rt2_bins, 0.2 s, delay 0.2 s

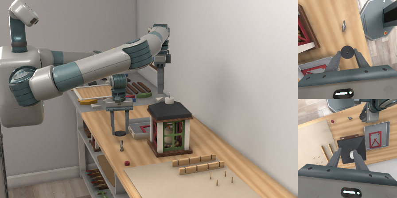R 654 -37 310, 1 0 -100, 34 94 0, 49. L 493 121 57, 0 0 -100, -99 12 0, 55. Base. Camera 89 -1940 918, 25 92 -31, 97 -26 -1

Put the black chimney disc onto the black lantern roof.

0 100 113 106 128 128 128 176 137 122 163 127 127 156 166 128 128 128
